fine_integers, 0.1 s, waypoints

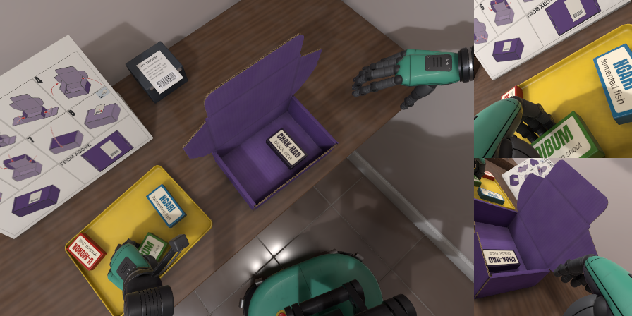R 559 -206 922, 14 23 -96, 49 83 27, 96, tips 15 -13 123, 21 106 124, 4 107 126, -12 107 122, -28 102 104. L 430 404 779, -1 -1 -100, -78 -63 1, 55, tips 15 -10 125, 21 -80 126, 4 -79 125, -12 -81 122, -28 -79 109. Base. Camera 375 174 1449, 30 -7 -95, -34 -94 -3
55853,-20590,92244,8020,29351,3952,9600,1491,-1252,12286,2077,10626,12383,380,10681,12560,-1224,10729,12166,-2772,10151,10379,43003,40405,77921,28297,-13440,-69,5465,1544,-1016,12465,2106,-8046,12555,379,-7917,12547,-1223,-8095,12203,-2758,-7892,10903,0,0,0

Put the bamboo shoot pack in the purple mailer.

55810,-20661,92242,8020,29352,3952,9507,1523,-1211,12310,2118,10683,12372,400,10748,12539,-1220,10725,12170,-2835,10385,10249,42931,40282,77883,28293,-13440,-69,3852,1535,-1121,12465,2106,-7543,12556,380,-7856,12543,-1223,-7585,12204,-2758,-7359,10905,1,8,-2
